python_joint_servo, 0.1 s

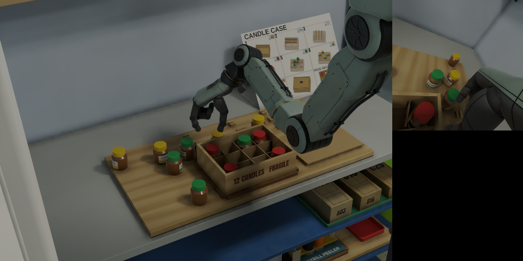R joints 19 25 84 32 -91 -53, 661 -72 960, -4 3 -100, 76 65 -1, 32, tips 20 21 149, 20 92 150, 8 52 89, -14 49 79. Torso joints 754. Base. Camera -394 895 1860, 64 -55 -54, -68 -74 -5
arm.servo_j([0.331, 0.430, 1.469, 0.564, -1.581, -0.924])
arm.gripper.move(0.032)
arm.move_thumb(0.020, 0.021, 0.149)
arm.move_index(0.020, 0.092, 0.150)
arm.move_middle(0.008, 0.052, 0.089)
arm.move_ring(-0.014, 0.049, 0.079)
torso.move(0.754)
base.move(0.000, 0.000, 0.000)

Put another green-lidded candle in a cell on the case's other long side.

arm.servo_j([0.282, 0.539, 1.265, 0.607, -1.533, -0.879])
arm.gripper.move(0.033)
